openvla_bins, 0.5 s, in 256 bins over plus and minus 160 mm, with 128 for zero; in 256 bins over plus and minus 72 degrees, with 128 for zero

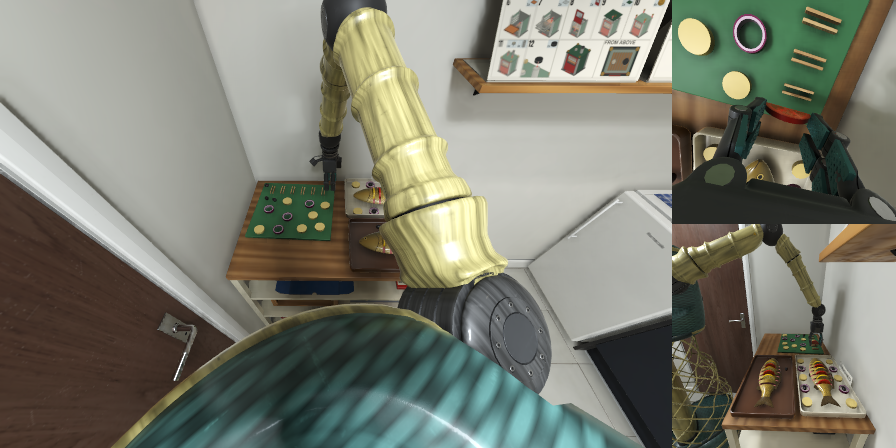R -26 -192 1068, -1 63 78, 6 -78 63, 56. Base. Head -40 50. Camera 790, 0 -64 -77

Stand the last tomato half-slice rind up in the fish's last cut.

197 159 77 128 127 127 126 128 128 128 128 128
